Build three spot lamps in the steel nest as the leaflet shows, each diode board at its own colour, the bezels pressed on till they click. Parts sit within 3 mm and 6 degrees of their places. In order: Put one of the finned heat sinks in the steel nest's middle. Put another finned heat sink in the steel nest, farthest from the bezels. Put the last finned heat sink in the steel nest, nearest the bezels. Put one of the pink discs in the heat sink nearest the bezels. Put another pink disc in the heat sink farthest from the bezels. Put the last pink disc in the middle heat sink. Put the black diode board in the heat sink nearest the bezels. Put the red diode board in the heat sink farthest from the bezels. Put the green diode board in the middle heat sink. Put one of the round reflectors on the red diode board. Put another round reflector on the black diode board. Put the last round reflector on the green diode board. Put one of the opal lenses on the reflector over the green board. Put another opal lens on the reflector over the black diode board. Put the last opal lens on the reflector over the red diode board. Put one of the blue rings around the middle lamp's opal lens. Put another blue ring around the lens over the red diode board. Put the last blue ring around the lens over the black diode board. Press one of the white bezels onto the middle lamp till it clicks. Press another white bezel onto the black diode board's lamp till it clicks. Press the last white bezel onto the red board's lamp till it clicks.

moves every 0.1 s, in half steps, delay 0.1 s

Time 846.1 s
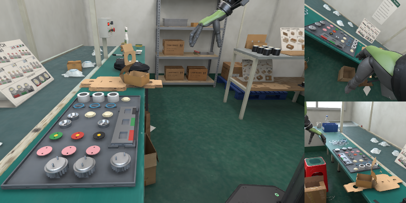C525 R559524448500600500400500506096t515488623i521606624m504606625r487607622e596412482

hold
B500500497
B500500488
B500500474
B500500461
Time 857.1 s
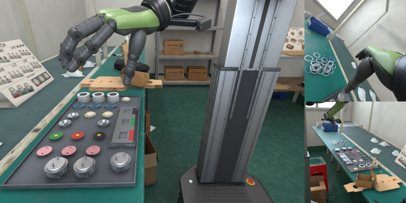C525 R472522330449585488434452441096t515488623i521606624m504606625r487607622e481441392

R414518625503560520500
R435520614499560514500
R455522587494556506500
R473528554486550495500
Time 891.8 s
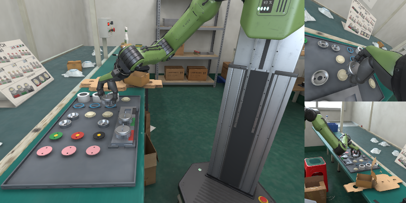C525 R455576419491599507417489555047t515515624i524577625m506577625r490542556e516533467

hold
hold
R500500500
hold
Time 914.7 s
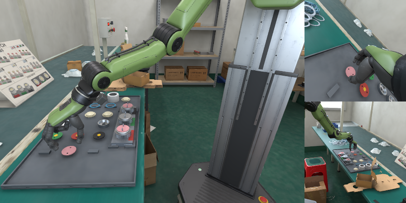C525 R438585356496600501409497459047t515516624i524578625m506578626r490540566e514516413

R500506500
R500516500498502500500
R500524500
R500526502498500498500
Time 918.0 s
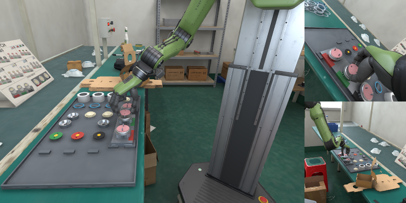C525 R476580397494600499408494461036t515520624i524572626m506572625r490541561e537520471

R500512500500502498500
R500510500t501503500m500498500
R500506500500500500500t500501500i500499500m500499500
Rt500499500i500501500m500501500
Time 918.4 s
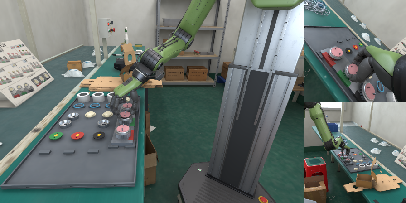C525 R476582397495600499408495461037t515520624i524572626m506572625r490541561e537521470

Rt500498500i500503500m500503500
Rt500497500i500504500m500504500
Rt500496500i500505500m500505500
Rm500503500
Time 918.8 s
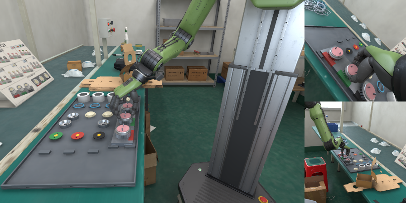C525 R476582397495600498408495461043t515517624i524575626m506575625r490541561e537521470

Rt500499500i500503500m500502500r500500501
Rm500501500r500499503
Rr500499504
hold
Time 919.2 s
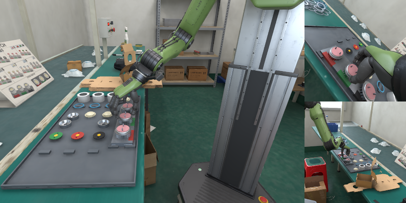C525 R476582397495600499408495461048t515515624i524578626m506578625r490540563e537521471

hold
R494470492500500504500i499499500r500500501
R483444481502502506500
R458456457502504506500
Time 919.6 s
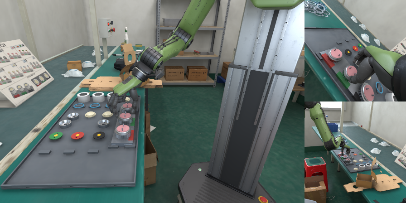C525 R474576395493600499408493461047t515515624i524578626m506578625r490540566e535520470

R436488434502506502500
R426520423502506498500
R428540428502504494500
R445550449500504494500
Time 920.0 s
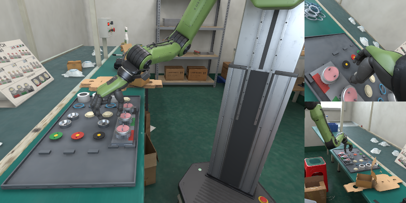C525 R460579380494600501407495465047t515515624i523578626m506578625r490540566e529525449

R464544470498502496500
R483528487
hold
hold
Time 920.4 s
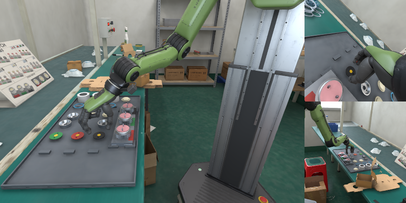C525 R455585376497600500406497466047t515515624i523578626m506578625r490540566e527526441

hold
hold
R498512502498502500500
R498524502498502498500
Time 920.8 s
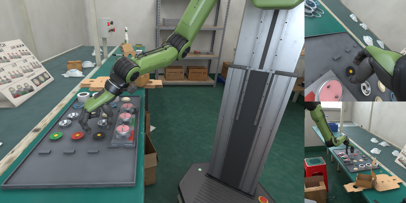C525 R455586376497600499406497466047t515515624i523578626m506578625r490540566e527526441

R500526500
R500522500t500504500i500496500m500496500
R500516500t500505500i500495500m500495500
R500508500500500500500t500505500i500495500m500495500
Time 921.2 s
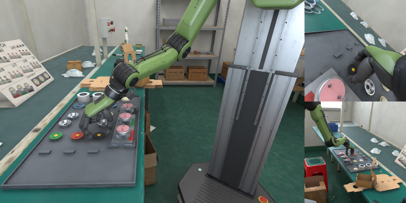C525 R455591376498600499406498466041t515518624i523575626m506575625r490540566e528526439

Rt500504500i500494500m500495500
R500500500t500499500i500497500m500495500
Rt500500499i500499500m500499500
Rt500505499i500498499m500499499r500500499
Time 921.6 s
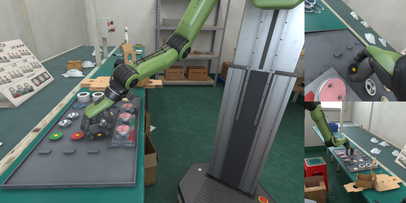C525 R455591376498600499406498466038t515518624i523571626m506571626r490540566e528526439

R502496502m500500499r500500498
R507474512500500502500r500500497
R513452525502500506500
R525442548504500508500m500498500r500501498
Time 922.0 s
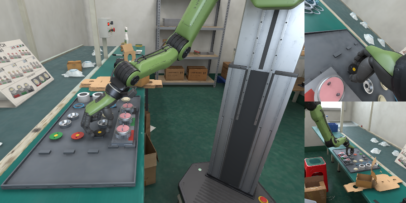C525 R456586379496600499406496466037t515520624i524572625m506572625r490540563e528526444

R534440568504500508500t501504500
R541446583502500508500
R543454587500500508500
R545466589498498506500
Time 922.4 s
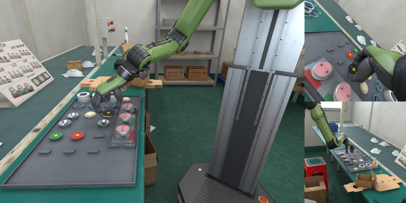C525 R463576393490600501406491466037t515520624i524572625m506572625r490541562e529522461

R545476591496498502500
R547494591496500496500
R543512585499500490500
R530536560501500490500
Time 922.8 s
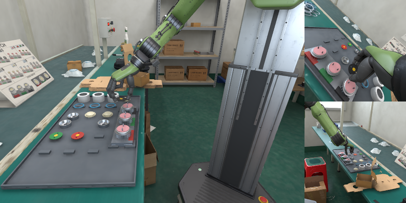C525 R472572412491600498407490466037t515520624i524572625m506572625r490541562e527505485

R516546531502500492500
R509534513
R504512504
hold
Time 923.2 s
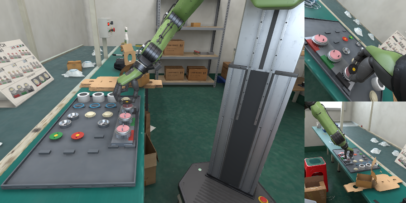C525 R475579418495600499406495465037t515520625i524572625m506572625r490541562e529502490

hold
R502500500502498500500
R502502500504496500500
hold
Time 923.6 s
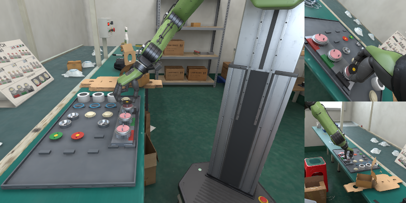C525 R475579419495600500407495464037t515520625i524572625m506572625r490541562e529502490

R500504500
R500506500
R500510500
R500510498
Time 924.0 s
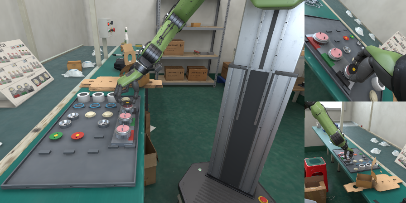C525 R475580419495600500407495464037t515520624i524572625m506572625r490541562e529503489

R500510500t500503500i500498500r500500499
R500506500t500501500i500499500m500499500r500500499
Rt500499500i500501500m500501500r500500501
Rt500498500i500502500m500503500r500500501
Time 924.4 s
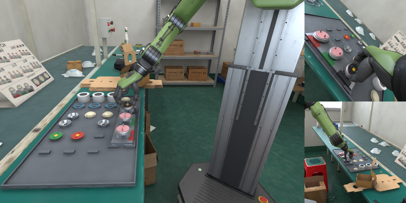C525 R475582419495600501407496464038t515519625i524572625m506572626r490541562e531504489

Rt500497500i500504500m500504500
Rt500496500i500505500m500505500
Rt500497500m500504500r500500501
Rr500499502
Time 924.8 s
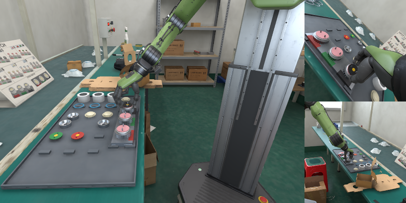C525 R475582419495600501407496464047t515515625i524577625m506577626r490541563e531504489

Rr500499503
hold
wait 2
R494476492500502502500t500501500
R485454481500502506500
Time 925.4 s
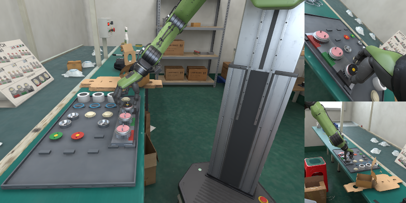C525 R475581419495600501407495464048t515515625i524578625m506578626r490540566e530503489

R466454460499502510500
R449468441499504510500
R438486428502508508500
R434498426504508504500
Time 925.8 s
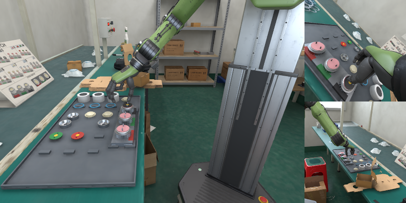C525 R467573409488599500406489466047t515516625i524578625m506578626r490540566e527510480

R432508426504506502500
R432514428502506498500
R432518428500506496500
R432522430500506494500
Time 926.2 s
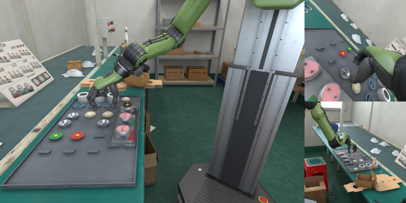C525 R453576393489599503405490471047t515516625i524578625m506578626r490540566e524521456

R434526432498506494500
R438530436496506494500
R451532451494504494500
R466528470496502496500
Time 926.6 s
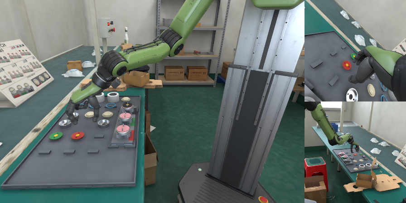C525 R440582378495600502403495475047t515516625i524578625m506578626r490540566e518521433

R483518489
hold
hold
R500498502
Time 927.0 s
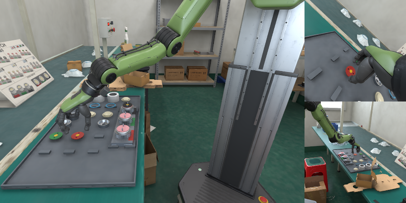C525 R437585376496600501403496475047t515516625i524578625m506578626r490540566e516520429

hold
hold
R498512500498502500500
R498522500498502498500
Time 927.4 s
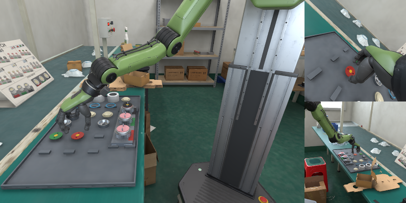C525 R437586376496600500403496476047t515516625i524578625m506578626r490540566e516520429

R500526498
R500524498498500498500t500505500i500496500m500495500
R500516500i500495500
R500508502t500505500i500495500m500494500
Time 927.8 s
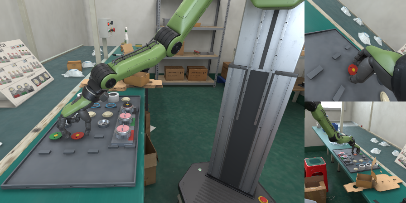C525 R437591375498600499403498476041t515519625i524575625m506575626r490540566e516520426

Rt500505500i500495500m500494500
Rt500500499i500495500m500499500
Rt500503499i500499500m500498499
Rt500505499r500500499
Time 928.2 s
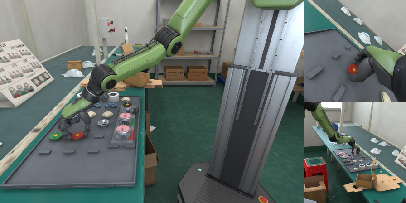C525 R437591375497600499403497476038t515519624i524571626m506572626r490540566e516520426

R502498502m500498499r500500498
R511484511500502500500i499499500r500500497
R523468521500506502500
R534452532500508502500
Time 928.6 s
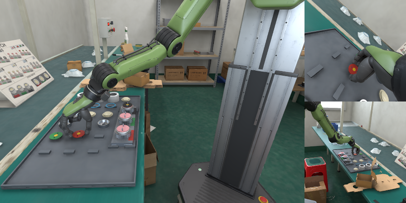C525 R439588378497600499402497478037t515520624i524573626m506573625r490540563e518521432

R542442537502508502500i500498499r500501499
R546438539502510502500
R546438539502510502500
R542444535502510502500
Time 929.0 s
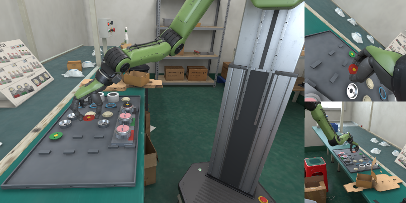C525 R448575386495600500401495485037t515520624i524572625m506573625r490541562e522522448

R534454528502508502500
R521476515
hold
R500500498
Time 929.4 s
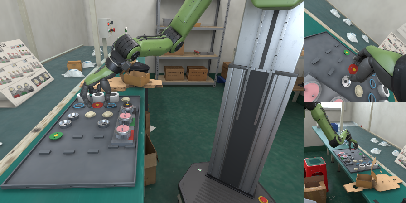C525 R453569391494600501401494488037t515520624i524572625m506573625r490541562e522520454

R500500498
B500500501
B500500511
B500500528
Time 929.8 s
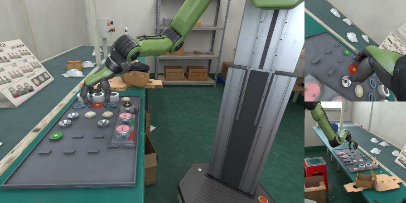C525 R453569389494600501401494487037t515520624i524572625m506573625r490541562e522521454

R500500496 B500500547
B500500557
B500500557
B500500546
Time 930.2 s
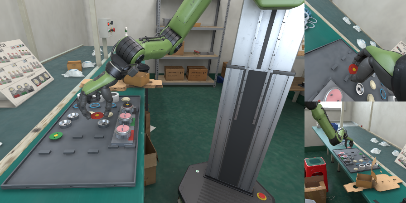C525 R460569366494600500404495473037t515520624i524572625m506573625r490541562e518521440

B500500530
hold
R500500502
R500500502
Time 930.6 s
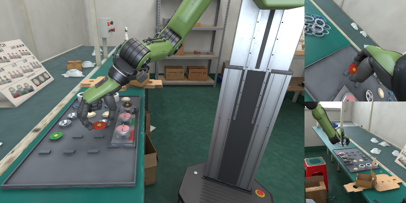C525 R463569358494600500406494467037t515520624i524572625m506573625r490541562e517521435

hold
hold
hold
R500502500
R500514500e500514500
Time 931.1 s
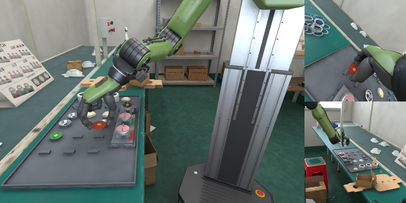C525 R463569358494600500406494468037t515520624i524572625m506573625r490541562e518521436

R500532500e500532500
R502546500e500544500
R500552498e502546498
R500550498e502546498
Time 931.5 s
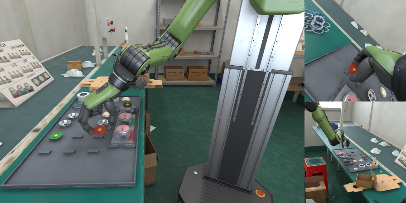C525 R463576359494600500406494468037t515520624i524572625m506573625r490541562e518529435

R502540500e500544500
R502526500e498534502
hold
hold
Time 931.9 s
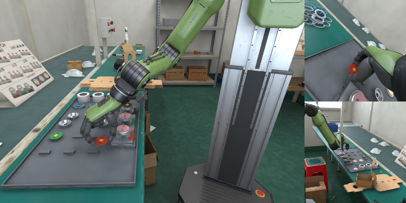C525 R463584358494600500406494468037t515520624i524572625m506573625r490541562e517536436

hold
hold
hold
R508482508500502502500
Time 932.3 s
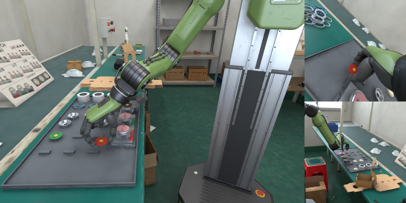C525 R463584358494600500406494468037t515520624i524572625m506573625r490541562e517536436

R519464519500504502500
R534456536500508502500
R547460551500512500500
R553474559500512498500
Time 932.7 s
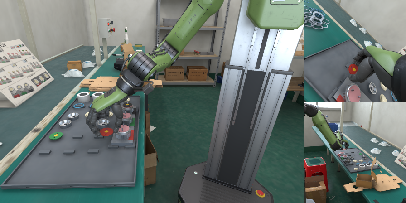C525 R469576365493600500404493473037t515520624i524572625m506573625r490541562e516533444

R551494557500512496500
R536516540498510494500
R519530521498506494500
R508526506
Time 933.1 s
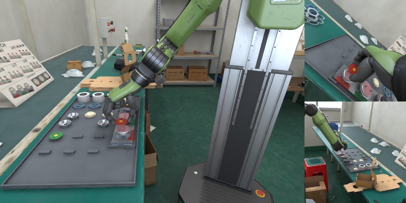C525 R476577374496600499402496480037t515520624i524572625m506573625r490541562e518530453

hold
hold
hold
R502502500502500498500
R502506500
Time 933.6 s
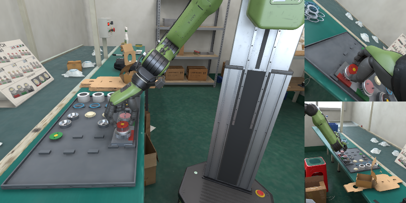C525 R477579375497600500402497480037t515520624i524572625m506573625r490541562e518531453

R500508498
R500510500
R500510500
R500510500500500498500t500503500i500499500
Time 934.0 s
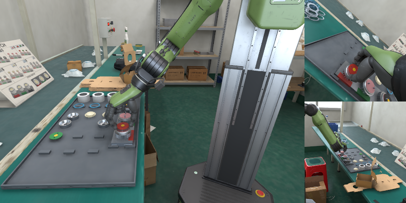C525 R477580374497600500402498480037t515520624i524572625m506573625r490541562e519531453

R500508500t500501500m500499500
Rt500499500i500501500m500501500
Rt500498500i500502500m500502500
Rt500497500i500504500m500504500
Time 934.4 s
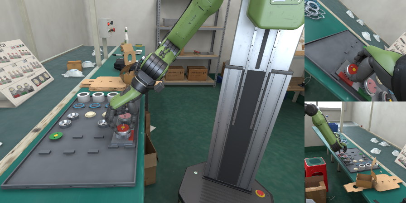C525 R477582375498600500402498480039t515519625i524573625m506573625r490541562e520532452

Rt500496500i500504500m500504500
Rt500497500m500504500r500500502
Ri500502500r500499503
Rr500499503
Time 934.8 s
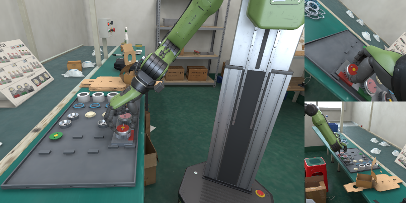C525 R477582375498600500402498480047t515516625i524577625m506578625r490541563e520532452

hold
Rr500500501
Rr500500501
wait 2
R490474499500502504500t500501500m500499500
R476452499502506508500
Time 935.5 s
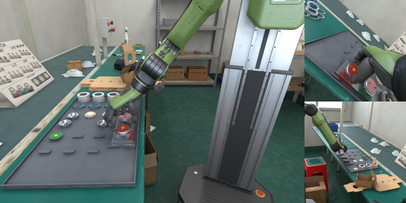C525 R477581375498600500402498480048t515515625i524578625m506579625r490540566e519531453

R448454499503512512500
R422470499503516512500
R406486500503520510500
R400498502502520506500
